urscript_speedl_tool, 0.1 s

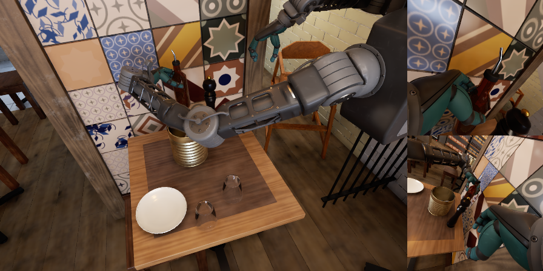R 199 413 859, 1 100 0, -96 1 27, 47, tips 15 16 124, 21 78 125, 4 78 125, -12 78 122. L -134 493 867, 81 56 16, 19 1 -98, 50, tips 15 -12 125, 21 -76 125, 4 -79 125, -13 -78 121. Base. Camera 764, -5 68 73, 100 7 0

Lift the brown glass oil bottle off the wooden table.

speedl(in_tool([0.000, 0.000, 0.000, 0.00, 0.00, 0.00]), a=5) # right
rq_move(130) # right
set_thumb([0.000, 0.000, 0.000]) # right
set_index([0.000, 0.000, 0.000]) # right
set_middle([0.000, 0.000, 0.000]) # right
set_ring([0.000, 0.000, 0.000]) # right
speedl(in_tool([0.149, 0.119, -0.086, 0.00, 0.00, 0.00]), a=5) # left
rq_move(161) # left
set_thumb([0.000, 0.000, 0.000]) # left
set_index([0.000, 0.000, 0.000]) # left
set_middle([0.000, 0.000, 0.000]) # left
set_ring([0.000, 0.000, 0.000]) # left
set_base([0.000, 0.000, 0.00])
